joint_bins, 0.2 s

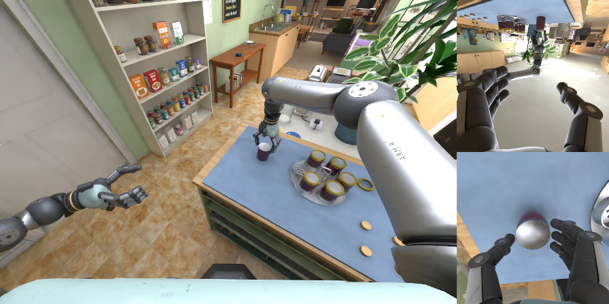R joints 99 11 -124 52 -70 26 -105, 678 -179 990, -1 -2 -100, -53 -85 3, 62, tips 0 -41 145, 23 38 146, 0 40 147, -23 38 147. L joints 80 105 -121 120 14 51 -30, 392 298 1115, 44 -90 -2, 90 44 1, 84, tips 0 51 145, 23 -49 146, 0 -50 146, -23 -50 146. Torso joints 817. Base. Camera 134 3 1542, 67 1 -74, 1 -100 0

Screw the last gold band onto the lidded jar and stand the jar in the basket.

128 128 128 128 128 128 128 158 128 123 128 128 134 128 128 133 128 128 134 128 128 128 128 128 128 128 128 171 128 128 128 128 128 128 128 128 128 128 128 128 128 128 128 128
